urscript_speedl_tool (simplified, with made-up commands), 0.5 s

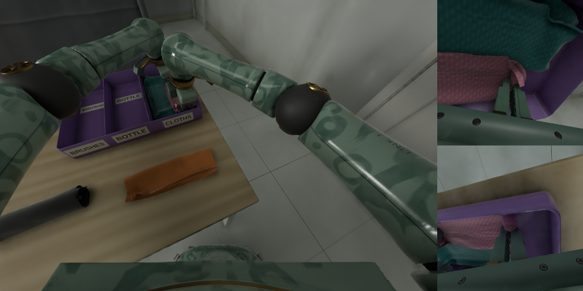R -124 373 410, -18 96 22, 38 28 -88, 5. L -194 374 571, 3 91 41, -42 -36 83, 5. Base. Head 0 57. Camera 401, 0 84 54, 100 0 0

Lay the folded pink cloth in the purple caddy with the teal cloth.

right: speedl(in_tool([0.000, 0.006, -0.002, -0.04, 0.00, 0.00]), a=5)
right: rq_move(219)
left: speedl(in_tool([0.000, 0.006, 0.000, -0.01, -0.01, 0.00]), a=5)
left: rq_move(218)
set_base([0.000, 0.000, 0.000])
set_head([0.00, 0.00])
